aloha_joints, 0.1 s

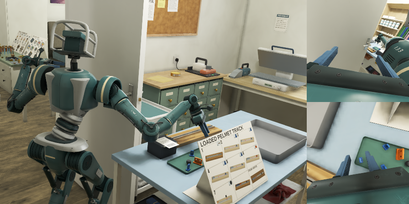R joints -34 56 67 99 -145 99 50, 208 -741 116, 3 -54 -84, -100 -8 1, 42. L joints 1 44 54 133 -46 83 -21, 273 268 337, 36 -93 -7, -93 -36 3, 110. Torso joints 320. Base. Camera -1401 -961 796, 90 31 -31, 35 -93 8
[0.010, 0.764, 0.946, 2.318, -0.804, 1.444, -0.359, 1.00, -0.599, 0.972, 1.162, 1.723, -2.536, 1.729, 0.873, 0.38, 0.320, 0.000, 0.000, 0.000]

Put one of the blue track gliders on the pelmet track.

[0.010, 0.765, 0.946, 2.318, -0.805, 1.443, -0.359, 1.00, -0.654, 0.973, 1.157, 1.717, -2.499, 1.711, 0.940, 0.38, 0.320, 0.000, 0.000, 0.000]
